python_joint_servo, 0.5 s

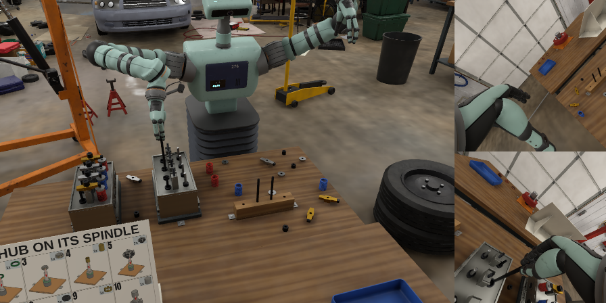R joints 110 92 -91 116 -128 81 -136, 520 -323 281, 0 0 -100, 97 -25 0, 0, tips 13 34 105, 20 45 106, 6 47 106. L joints 128 88 -66 92 142 -124 79, 458 317 536, 0 0 -100, -100 0 0, 81, tips 13 10 103, 18 -89 104, 3 -90 105. Torso joints 215. Base. Camera 1517 -355 834, -82 21 -53, 25 97 -1
right.servo_j([1.924, 1.608, -1.591, 2.028, -2.233, 1.409, -2.368])
right.gripper.move(0.000)
right.move_thumb(0.013, 0.034, 0.105)
right.move_index(0.020, 0.045, 0.106)
right.move_middle(0.006, 0.047, 0.106)
left.servo_j([2.230, 1.531, -1.159, 1.605, 2.475, -2.172, 1.375])
left.gripper.move(0.081)
left.move_thumb(0.013, 0.010, 0.103)
left.move_index(0.018, -0.089, 0.104)
left.move_middle(0.003, -0.090, 0.105)
torso.move(0.215)
base.move(0.000, 0.000, 0.000)

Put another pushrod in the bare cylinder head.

right.servo_j([1.795, 1.593, -1.618, 2.076, -2.338, 1.294, -2.217])
right.move_thumb(0.013, 0.042, 0.102)
right.move_index(0.019, 0.041, 0.105)
right.move_middle(0.005, 0.044, 0.104)
